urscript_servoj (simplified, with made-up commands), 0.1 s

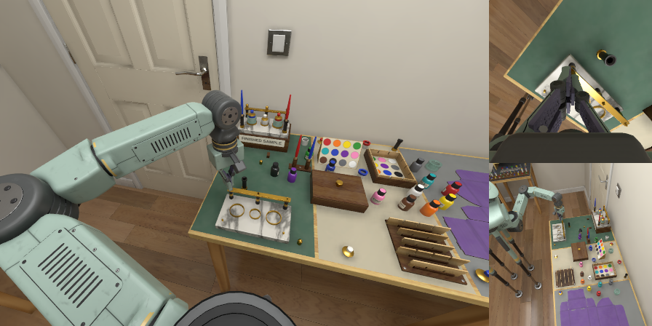R joints -60 100 78 119 76 94 95, 640 -7 99, 2 -1 -100, 43 -90 2, 0. Torso joints 573. Base. Camera 235 -10 549, 73 -8 -68, -11 -99 0
servoj([-1.0527, 1.7466, 1.3658, 2.0739, 1.3235, 1.6418, 1.6499])
rq_move(255)
set_torso([0.573])
set_base([0.000, 0.000, 0.0000])

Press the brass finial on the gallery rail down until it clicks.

servoj([-1.0452, 1.7484, 1.3806, 2.0680, 1.3212, 1.6505, 1.6509])
set_torso([0.571])
set_base([0.000, 0.000, 0.0005])
